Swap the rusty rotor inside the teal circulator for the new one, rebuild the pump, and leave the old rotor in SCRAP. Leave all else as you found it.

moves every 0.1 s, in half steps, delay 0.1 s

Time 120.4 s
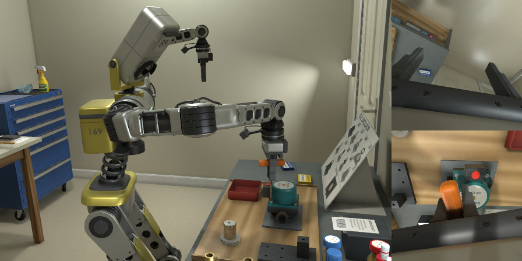C514 R553612528500600500494500600017e498552483 L508554695500600500502500600110e438514695

R500502500500434500500
R500502500500474500500
hold
hold
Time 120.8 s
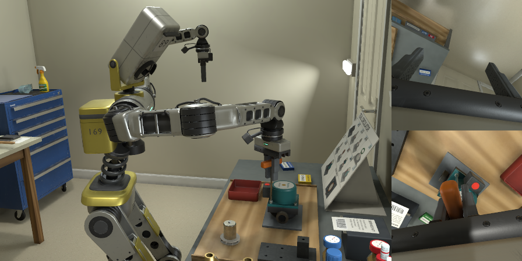C514 R553612528500600500447500585017e498552482 L508554695500600500502500600110e438514695

R500494500500518500500
R500488500500538500500
R502488499500568500500
R502494499500592500500
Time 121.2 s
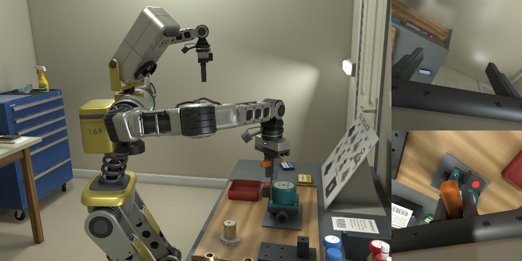C514 R553611528500600500458500591017e498552482 L509554695500600500502500600110e438514695

R500498500500602500500e499486503
R499500498500604500500
R500498500500606500500
R499500498500606500500
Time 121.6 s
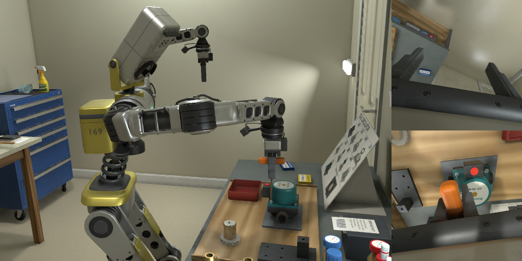C514 R554611528500600500527500596017e497550483 L508554695500600500502500600110e438514695

R499500498500604500500
R497500499500604500500
R498500501500606500500e499488503
R500500500500606500500
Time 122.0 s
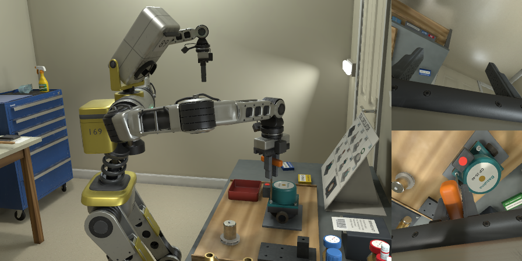C514 R553611528500600500586500550017e497549483 L508554695500600500502500600110e438514695

R500498500500606500500
R498500501500606500500
R498500501499604498500
R499500503499604498500e500486504
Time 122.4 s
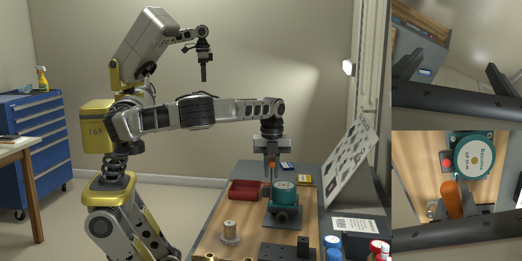C514 R553611528500600500597500475017e497547483 L508554695500600500502500600110e438514695

R501500502500606500500
R501500502500606500500
R500500500500606500500
R498498501500604500500e497486504
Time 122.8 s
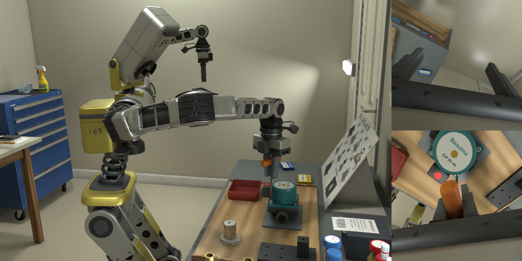C514 R553611528500600500552500414017e497545484 L508554695500600500502500600110e438513695

R498500501500604500500
R501500502500606500500
R501500502500606500500
R500500500500606500500
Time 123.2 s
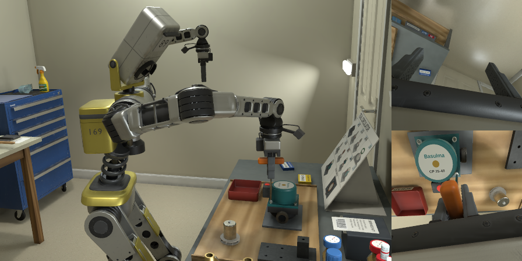C514 R553611528500600500477500403017e497543485 L508554695500600500502500600110e438514695

R500500500500606500500e499484507
R503498501500604500500
R503498501500604500500
R502500499500602500500
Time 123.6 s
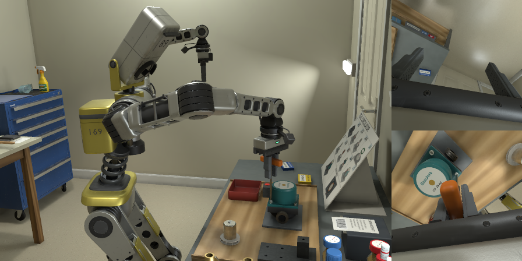C514 R553611528500600500416500446017e497540486 L508554695500600500502500600110e438514695

R500508500500580500500
R500514500500552500500
R500510500500524500500
R500504500500508500500
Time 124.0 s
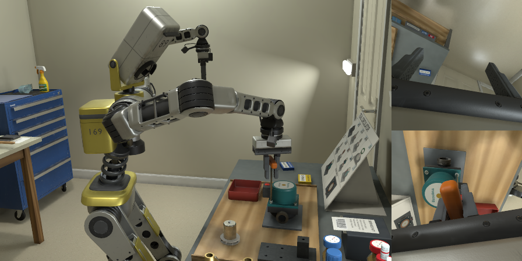C514 R553612528500600500400500502017e497539487 L508554695500600500502500600110e438514695

hold
hold
R500502500500454500500
R500502500500408500500e500506496
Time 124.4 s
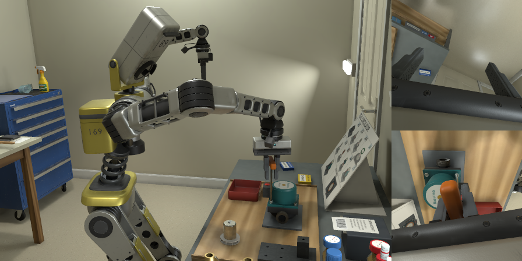C514 R553612528500600500400500505017e497539487 L508554695500600500502500600110e438514695

R498502501500390500500
R498502501500388500500
R499502498500388500500
R499502498500388500500
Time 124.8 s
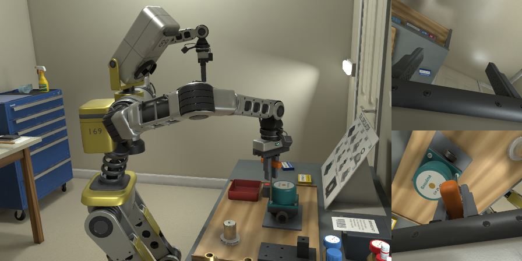C514 R553612528500600499422500437017e497541486 L508554695500600500502500600110e438513695

R499502498500388500500
R499502498500390500500e501508497
R499502498500390500500
R499502498500388500500
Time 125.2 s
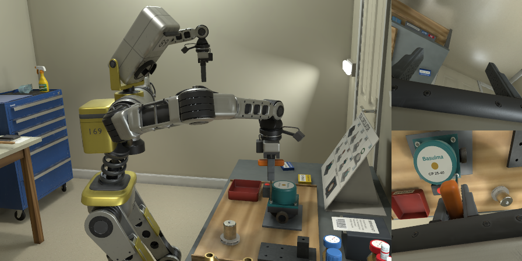C514 R553612528500600500483500402017e497544485 L508554695500600500502500600110e438513695

R501502497501388502500
R501502497501388502500
R499502498500388500500e502506499
R499502498500388500500
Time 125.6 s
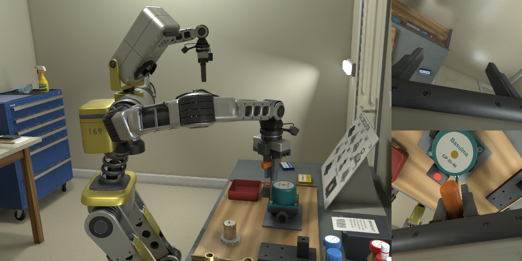C514 R553612528500600500568500427017e497546483 L508554695500600500502500600110e438514695

R502502499500390500500
R502502499500390500500
R502502499500388500500
R502502499500388500500e499504498
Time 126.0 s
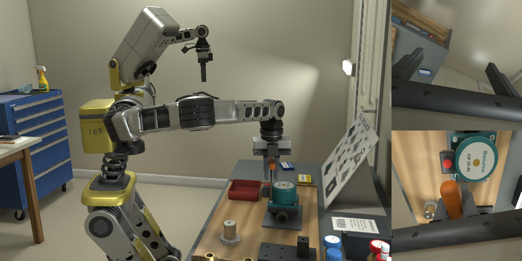C514 R553612528500600500599500489017e497548483 L508554695500600500502500600110e438514695

R502502499500388500500
R502502499500388500500
R502502499500390500500
R502502499500390500500
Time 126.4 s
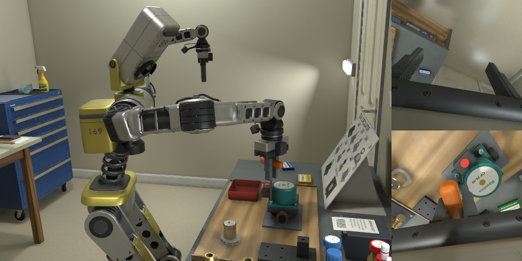C514 R553612528500600500569500573017e498550483 L508554695500600500502500600110e438514695

R500502500500388500500e499504498
R500502500500388500500
R500502500500388500500
R500502500500396500500
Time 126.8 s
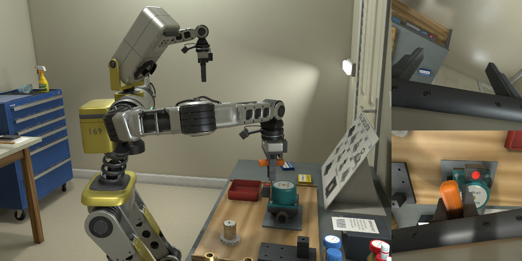C514 R553612528500600500494500600017e498551483 L508554695500600500502500600110e438513695

R500502500500434500500
hold
hold
hold
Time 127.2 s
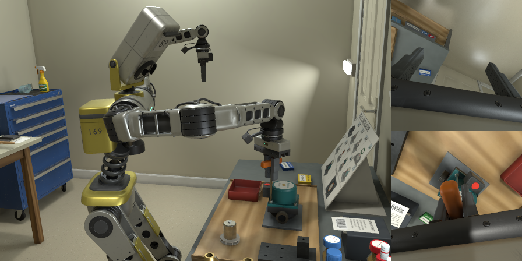C514 R553612528500600500447500585017e498552482 L508554695500600500502500600110e438514695

R502494499500516500500
R502488499500536500500
R500488500500566500500e499484503
R500494500500592500500
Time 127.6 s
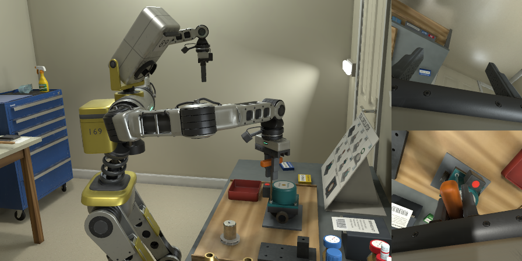C514 R553612528500600500453500589017e498552482 L508554695500600500502500600110e438514695

R500498500500604500500
R499500498500606500500
R499500498500604500500
R500500500500604500500e499488503
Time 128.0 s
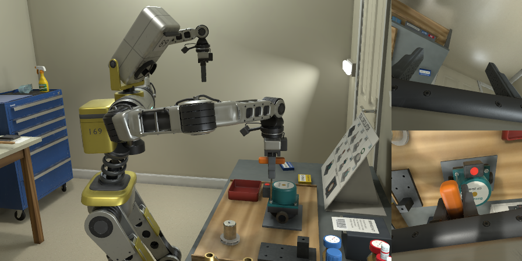C514 R553611528500600500527500596017e497550483 L508554695500600500502500600110e438513695

R500498500500606500500
R500498500500606500500
R498500501500606500500
R497500499500606500500
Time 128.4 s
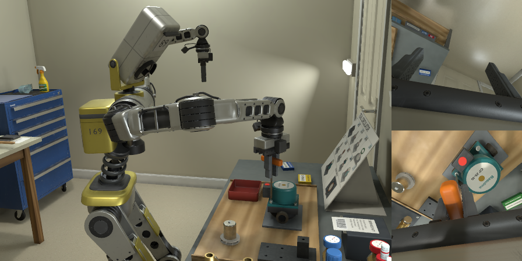C514 R553610528500600500587500550017e497548483 L508554695500600500502500600110e438513695

R498500501500604500500e496488500
R500500500500604500500
R500500500500606500500
R500500500500606500500
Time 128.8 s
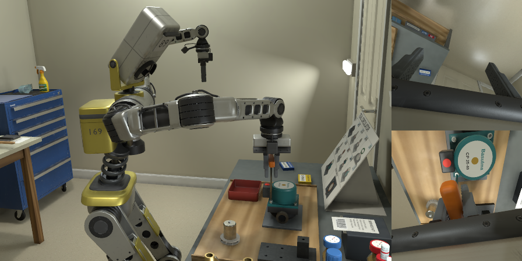C514 R553610528500600500597500475017e497546483 L508554695500600500502500600110e438514695

R498500501500606500500
R499500503499604498500e497484504
R501500502500604500500
R501498502500606500500
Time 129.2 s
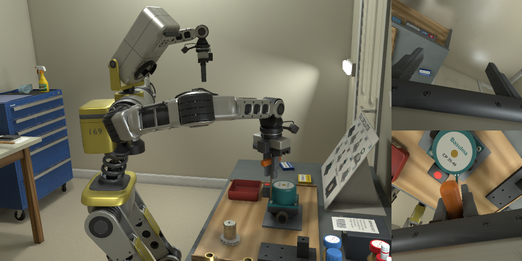C514 R553611528500600500552500415017e497545484 L508554695500600500502500600110e438514695

R500500500500606500500
R500500500500606500500
R500500500500606500500e499484507
R501498502500606500500
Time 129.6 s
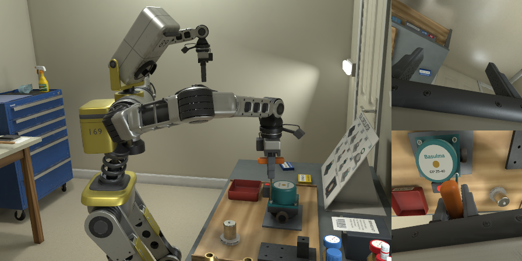C514 R553611528500600500477500403017e497543485 L508554695500600500502500600110e438514695

R501498502500604500500
R500500500500604500500
R502500499500606500500
R500500500500602500500
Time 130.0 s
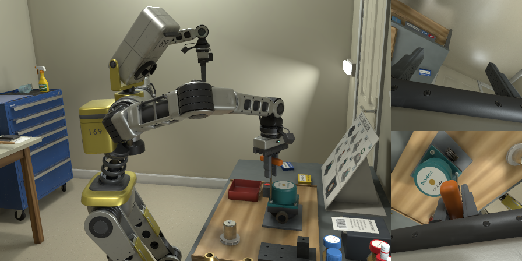C514 R553610528500600500416500446017e497540486 L508554695500600500502500600110e438514695

R500508500500578500500e502488508
R500514500500550500500
R500510500500526500500
R500504500
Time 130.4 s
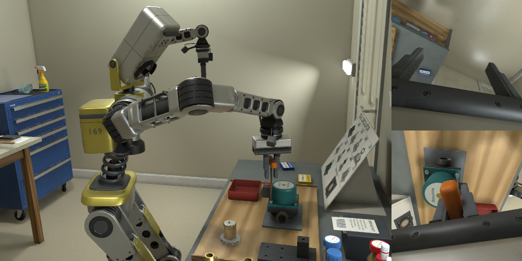C514 R553612528500600500400500498017e497538487 L508554695500600500502500600110e438513695

hold
hold
R500502500500454500500
R500502500500408500500
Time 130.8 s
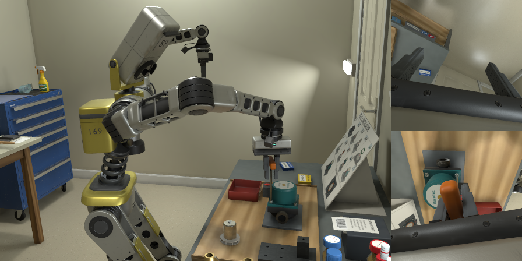C514 R553612528500600500400500505017e497538488 L508554695500600500502500600110e438513695

R500502500500390500500
R500502500500388500500
R499502498500388500500
R499502498500388500500e499510494
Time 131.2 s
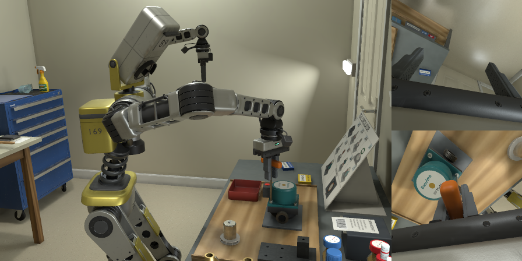C514 R553612528500600500422500437017e497541486 L508554695500600500502500600110e438513695

R499502498500388500500
R499502498500390500500
R499502498500390500500
R499502498500388500500
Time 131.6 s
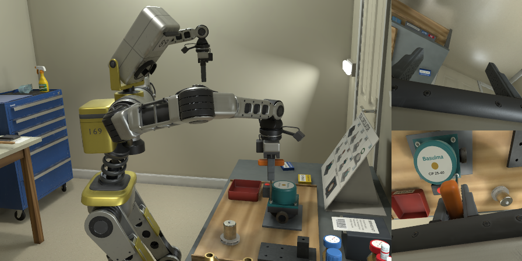C514 R553612528500600500492500400017e497544484 L508554695500600500502500600110e438513695

R499502498498388501500e502508499
R501502497498388501500
R501502497498388501500
R501502497501390502500
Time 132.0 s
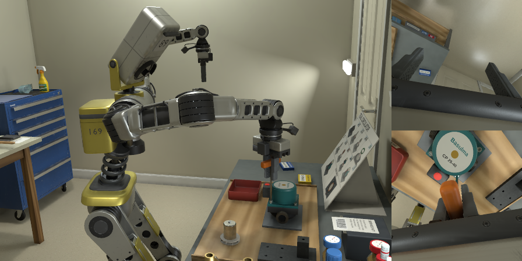C514 R553612528500600500568500427017e497546484 L508554695500600500502500600110e438514695

R501502497500390500500e502506499
R502502499500388500500
R502502499498388501500
R502502499500388500500
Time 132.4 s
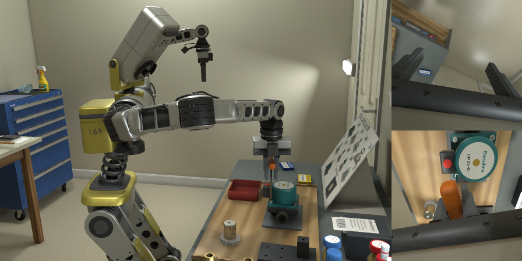C514 R553612528500600500600500499017e497548483 L508554695500600500502500600110e438513695

R502502499500388500500
R502502499500388500500e500502500
R502502499500390500500
R500502500500390500500
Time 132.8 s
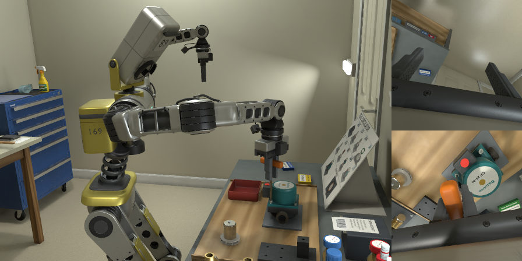C514 R553612528500600500569500573017e498549483 L508554695500600500502500600110e438514695

R500502500500388500500
R500502500500388500500
R500502500500388500500e500502500
R500502500500396500500
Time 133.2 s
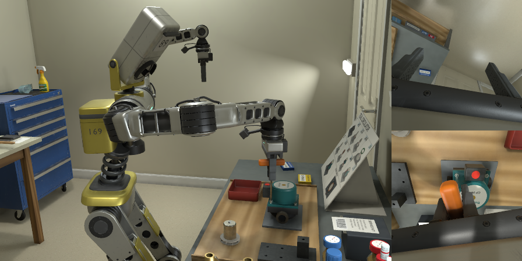C514 R553612528500600500494500600017e498551483 L508554695500600500502500600110e438514695

R500502500500434500500
hold
R500502500500496500500
hold
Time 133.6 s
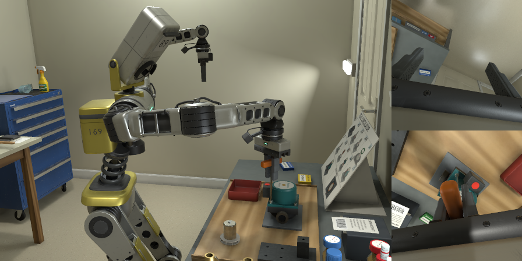C514 R553612528500600500447500585017e498552483 L508554695500600500502500600110e438514695

hold
R500494500500516500500
R500488500500538500500
R500488500500566500500
